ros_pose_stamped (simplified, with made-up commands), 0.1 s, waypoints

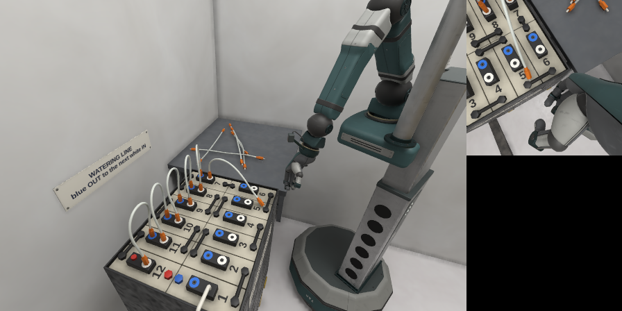R 101 497 971, -44 62 -65, 64 -29 -71, 16, tips 16 25 107, 17 68 107, 6 44 75. Base. Camera -224 996 1479, 66 -52 -54, -62 -79 -1
pose: {position: {x: 0.1007, y: 0.4972, z: 0.9713}, orientation: {x: -0.802, y: -0.428, z: 0.051, w: 0.414}}
gripper: {position: 0.0160}
thumb: {thumb_x: 0.0165, thumb_y: 0.0252, thumb_z: 0.1067}
index: {index_x: 0.0172, index_y: 0.0685, index_z: 0.1074}
middle: {middle_x: 0.0063, middle_y: 0.0441, middle_z: 0.0747}
base: {forward: 0.0000, left: 0.0000, turn_left: 0.000}

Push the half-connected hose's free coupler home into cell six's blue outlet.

pose: {position: {x: 0.1048, y: 0.4977, z: 0.9684}, orientation: {x: -0.785, y: -0.465, z: 0.055, w: 0.405}}
gripper: {position: 0.0158}
thumb: {thumb_x: 0.0166, thumb_y: 0.0242, thumb_z: 0.1063}
index: {index_x: 0.0174, index_y: 0.0685, index_z: 0.1072}
middle: {middle_x: 0.0063, middle_y: 0.0440, middle_z: 0.0749}
